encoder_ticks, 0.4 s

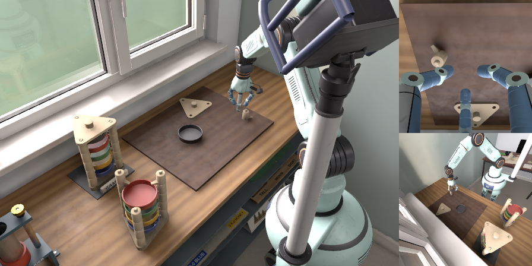R joints 29 40 89 3 47 -92, 485 -276 129, 0 0 -100, 49 87 0, 41, tips 0 -29 147, 25 14 146, -25 14 146. Torso joints 318. Base. Camera -195 761 1041, 50 -56 -66, -74 -67 2
2383,2506,3063,2079,2582,1002,41,0,-29,147,25,14,146,-25,14,146,318,0,0,2048

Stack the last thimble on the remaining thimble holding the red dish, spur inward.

2438,2589,2974,2083,2585,916,41,0,-29,147,25,14,146,-25,15,146,318,0,0,2048
